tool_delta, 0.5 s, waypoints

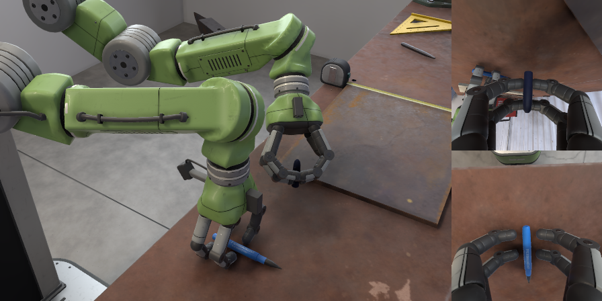R 6 558 506, 1 100 -1, 56 0 83, 28, tips 18 -22 130, 18 22 130, -18 22 131, -18 -22 131. L 119 490 582, 4 68 -74, 100 0 6, 7, tips 18 12 130, 18 -10 130, -18 -6 130, -18 6 129. Camera 555, 0 59 81, 100 0 0

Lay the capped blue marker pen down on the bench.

R501500501500501500494t500505500i500495500m500495500r500504500 L500499499500500500493t500492496i500513493m500510494r500490495
